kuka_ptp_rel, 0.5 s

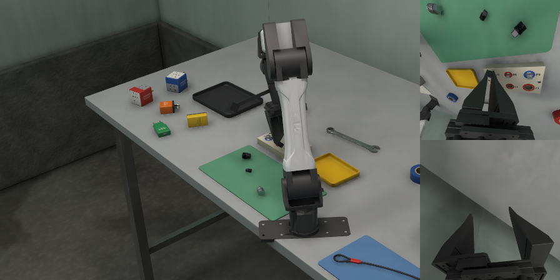R joints 0 29 71 84 89 3, 398 -296 114, -7 2 -100, 5 100 2, 75. L joints -6 24 91 81 80 -87, 359 348 61, -25 -20 -95, 95 16 -28, 8. Camera -1198 371 964, 86 8 -50, 4 -100 -9

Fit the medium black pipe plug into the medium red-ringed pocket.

L: PTP_REL {A1 20.69, A2 8.43, A3 -5.98, A4 -0.22, A5 31.43, A6 15.95}
L: GRIP(3.5)
